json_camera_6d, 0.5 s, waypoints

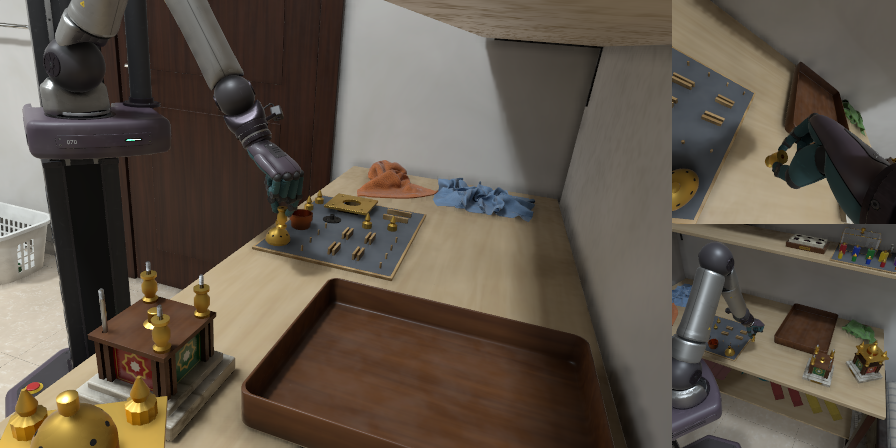R -106 -31 961, -8 93 37, 86 25 -45, 7, tips 15 30 124, 16 60 126, 6 45 63, -10 43 56, -22 42 51. Camera 472, 8 -93 -37
{"arm": {"position": [-0.106, -0.031, 0.961], "rotation": [0.507, -0.285, 0.813, 0.858, 0.250, -0.448], "gripper": 0.007, "thumb": [0.015, 0.030, 0.124], "index": [0.016, 0.060, 0.126], "middle": [0.006, 0.045, 0.063], "ring": [-0.010, 0.043, 0.056], "little": [-0.022, 0.042, 0.051]}}

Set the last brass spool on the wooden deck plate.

{"arm": {"position": [-0.162, -0.037, 0.830], "rotation": [0.564, -0.268, 0.781, 0.822, 0.270, -0.501], "gripper": 0.000, "thumb": [0.017, 0.042, 0.121], "index": [0.018, 0.049, 0.122], "middle": [0.006, 0.045, 0.063], "ring": [-0.010, 0.043, 0.055], "little": [-0.021, 0.041, 0.052]}}
